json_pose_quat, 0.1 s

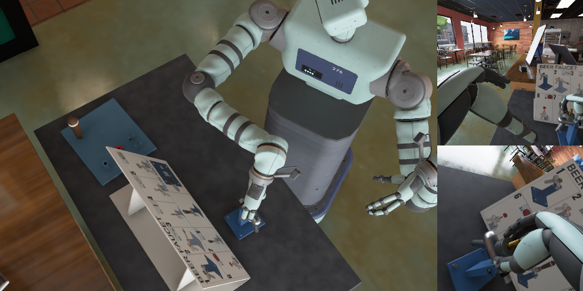R 574 15 143, 0 0 -100, 100 1 0, 34, tips 13 16 104, 20 63 105, 5 63 105. L 457 268 331, 29 -73 -62, -95 -16 -26, 81, tips 13 10 103, 18 -89 104, 3 -89 105. Base. Camera 1080 175 1522, -41 -22 -89, -50 86 2
{"right": {"position": [0.574, 0.015, 0.143], "rotation": [0.001, 0.703, 0.711, -0.003], "gripper": 0.034, "thumb": [0.013, 0.016, 0.104], "index": [0.020, 0.063, 0.105], "middle": [0.005, 0.063, 0.105]}, "left": {"position": [0.457, 0.268, 0.331], "rotation": [0.179, 0.649, -0.625, 0.395], "gripper": 0.081, "thumb": [0.013, 0.010, 0.103], "index": [0.018, -0.089, 0.104], "middle": [0.003, -0.089, 0.105]}, "base": [0.000, 0.000, 0.000]}

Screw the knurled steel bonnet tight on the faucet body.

{"right": {"position": [0.575, 0.014, 0.144], "rotation": [0.001, 0.522, 0.853, -0.003]}, "left": {"rotation": [0.178, 0.650, -0.625, 0.395]}}
